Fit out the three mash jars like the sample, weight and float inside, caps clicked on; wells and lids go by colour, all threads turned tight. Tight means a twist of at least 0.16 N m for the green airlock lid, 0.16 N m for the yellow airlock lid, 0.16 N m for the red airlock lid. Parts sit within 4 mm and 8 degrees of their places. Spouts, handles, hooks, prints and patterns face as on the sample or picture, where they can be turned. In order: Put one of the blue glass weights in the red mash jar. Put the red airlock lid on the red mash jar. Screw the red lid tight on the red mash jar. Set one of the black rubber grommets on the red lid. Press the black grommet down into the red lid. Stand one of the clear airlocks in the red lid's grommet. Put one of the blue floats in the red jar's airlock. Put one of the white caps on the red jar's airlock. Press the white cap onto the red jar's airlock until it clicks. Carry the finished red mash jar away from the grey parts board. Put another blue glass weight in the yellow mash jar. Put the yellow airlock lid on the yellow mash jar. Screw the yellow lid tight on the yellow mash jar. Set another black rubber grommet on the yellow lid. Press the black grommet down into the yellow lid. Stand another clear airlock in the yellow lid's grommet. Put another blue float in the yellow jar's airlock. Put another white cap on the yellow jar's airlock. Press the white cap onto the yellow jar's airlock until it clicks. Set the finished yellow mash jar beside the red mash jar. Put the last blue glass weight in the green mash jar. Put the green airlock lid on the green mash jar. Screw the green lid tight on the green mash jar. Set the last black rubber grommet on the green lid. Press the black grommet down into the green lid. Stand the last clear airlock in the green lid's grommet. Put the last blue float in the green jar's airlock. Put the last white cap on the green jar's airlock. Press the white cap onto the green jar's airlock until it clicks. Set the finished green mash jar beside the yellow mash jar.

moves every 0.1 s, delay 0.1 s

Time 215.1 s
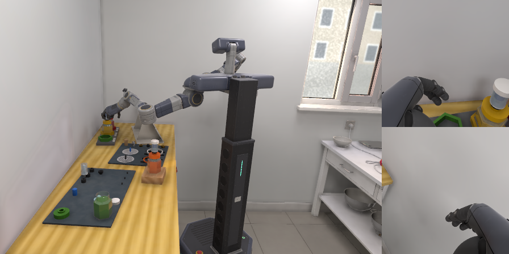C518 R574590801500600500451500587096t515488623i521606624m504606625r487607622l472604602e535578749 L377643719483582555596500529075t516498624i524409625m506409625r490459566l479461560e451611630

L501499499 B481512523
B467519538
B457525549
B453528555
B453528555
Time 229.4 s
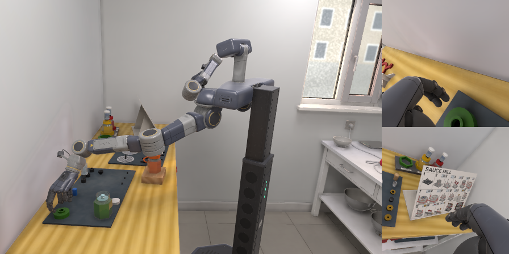C518 R517590713500600500414500551096t515488623i521606624m504606625r487607622l472604602e509578648 L383676505500600500543500590068t515494624i524412626m506411626r490460566l478461559e472609522

hold
hold
L501504500
L500510500
L501513500
L501513500
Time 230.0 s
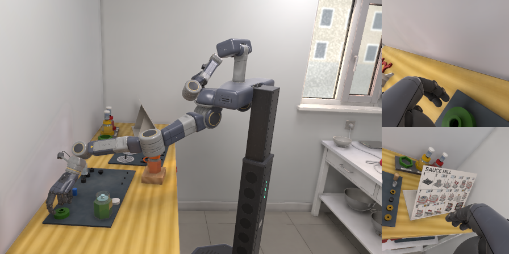C518 R517590713500600500414500551096t515488623i521606624m504606625r487607622l472604602e509578648 L382678505500600500543500590068t515494624i524412626m506411626r490460566l478461559e472611523

L501512500
L502510500
hold
L502500501
hold
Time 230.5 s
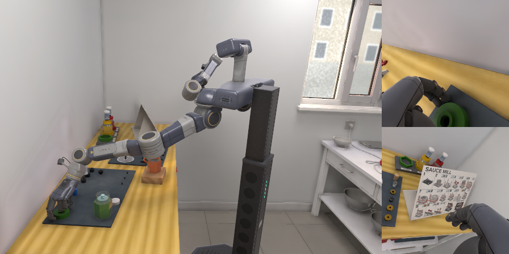C518 R517590713500600500414500551096t515488623i521606624m504606625r487607622l472604602e509578648 L382685505500600500543500590068t515494624i524412626m506411626r490460566l478461559e471614525

L502499500
Lt500496500i500503500m500504500
Lt500495500i500504500m500505500
Lt500495500i500504500m500505500
Lt500496500i500505500m500505500
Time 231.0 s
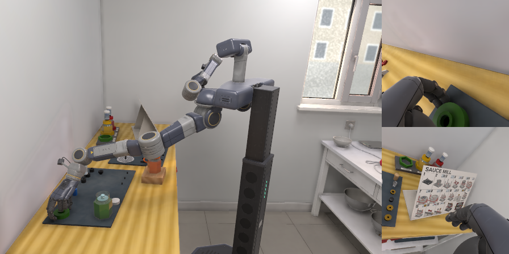C518 R517590713500600500414500551096t515488623i521606624m504606625r487607622l472604602e509578648 L382685505500600500543500590061t515491624i524415626m506415626r490460566l478461559e471614525

Lt500496500i500505500m500505500
Lt500501500i500505500m501501500
Li500500499m501501500
Lt501489499i499504499m500506498r500500499l501500499
Lt502476497i499509499m499511497r500500497l501500497
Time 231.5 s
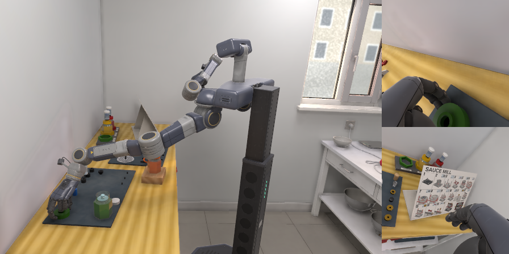C518 R517590713500600500414500551096t515488623i521606624m504606625r487607622l472604602e509578648 L382685505500600500543500590057t515491624i524419625m507419626r490460566l478461559e471614525

Lt502469494i499513498m499514496
L502497501i499513499r500500497l501500497
L505489501500497500500t501470494i499515498m500516496r500500497e499492497
L509480500500493500500l500500498
L515474501500488500500r500500497l500500498
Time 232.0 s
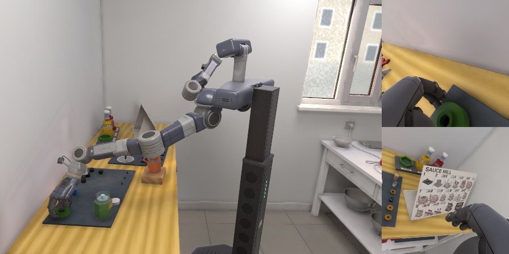C518 R517590713500600500414500551096t515488623i521606624m504606625r487607622l472604602e509578648 L383682505500600499540500591052t515487624i524420625m506420625r491460561l479461555e472612524

L521473502501484500500
L523472502500481500500r499499497l500499498
L524473502500480500500
L525474502500481500500
L526475502500481500500r500499499l500499499e503489494
